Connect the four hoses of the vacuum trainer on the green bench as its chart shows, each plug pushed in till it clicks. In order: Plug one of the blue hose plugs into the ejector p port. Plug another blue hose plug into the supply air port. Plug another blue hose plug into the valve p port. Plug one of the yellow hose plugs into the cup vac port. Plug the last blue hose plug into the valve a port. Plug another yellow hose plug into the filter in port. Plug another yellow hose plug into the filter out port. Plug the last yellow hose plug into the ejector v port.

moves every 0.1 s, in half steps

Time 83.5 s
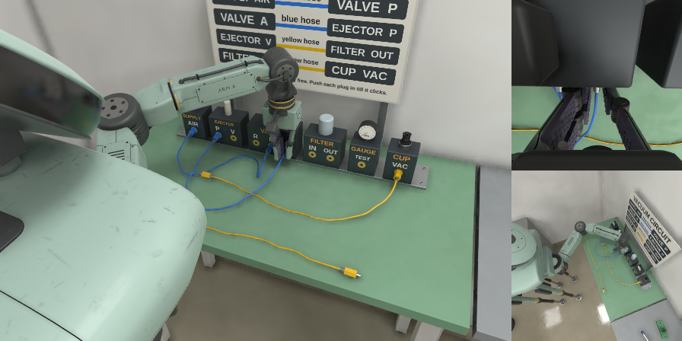C540 R506663459503600504592499462015e421611423

hold
R499500497500500500514
hold
hold
hold
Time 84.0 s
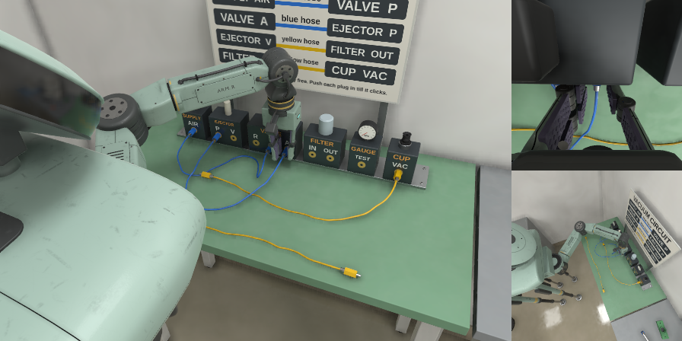C540 R506663459503600504592499462029e421611422

hold
hold
R500494500e503490499
R500488500
R499478496505496498500
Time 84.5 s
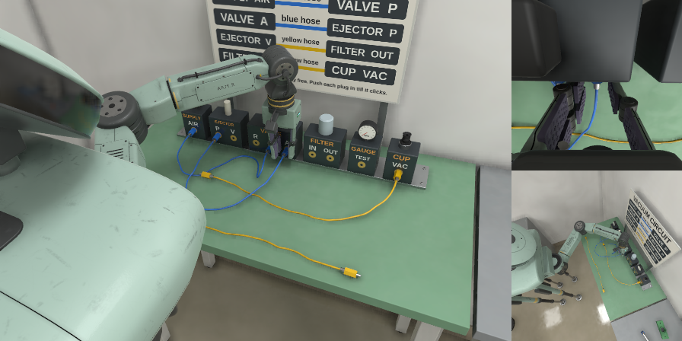C540 R506661459503600504592499462029e421610422

R496466492511488493500
R492462487514480490500
R489466479515474488500
R484474475516470486500e450474473
R476482472514470484500
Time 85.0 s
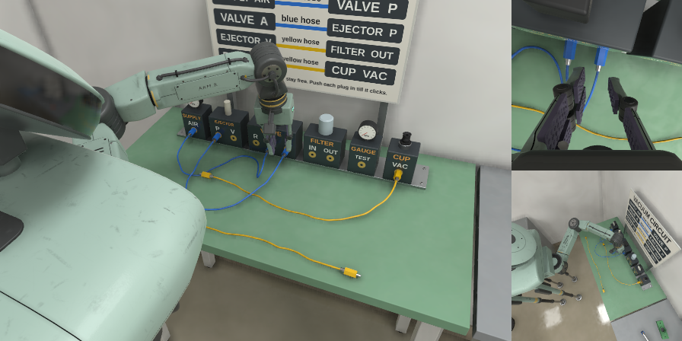C540 R504653454509598518598494480029e412604417

R470488472514470484500
R466496477514470484500
R463500480512470483500
R457502482510468484500
R454500487507468488500e449494464
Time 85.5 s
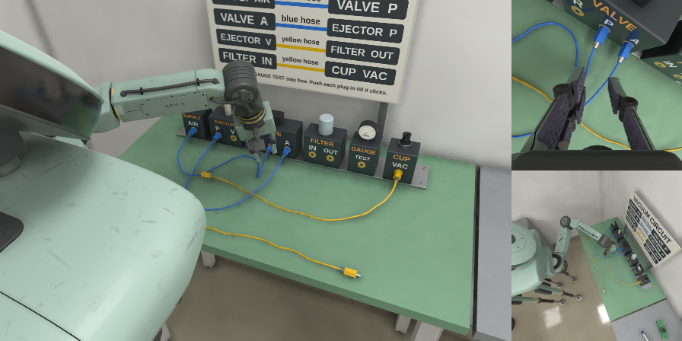C540 R493652448516592536597479510029e396603408

R451500493502466488500e457494467
R451500495498466489500e462498469
R453502496495466490500
R451502495495464492500
R451500495495464492500
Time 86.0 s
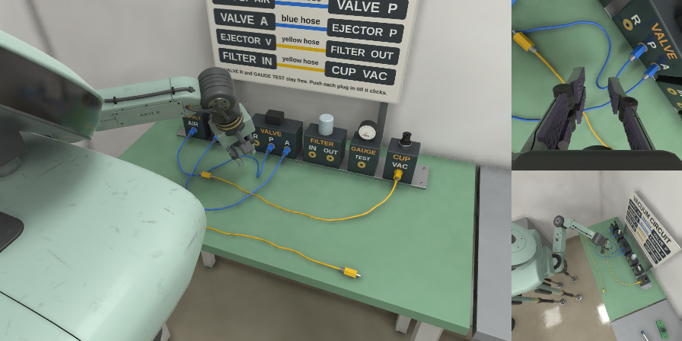C540 R479652446513591539586470541029e385602400

R449500494496464492500
R449500494496466492500e473494469
R451500495496466492500e474492467
R451502495496464492500
R453508496496464492500
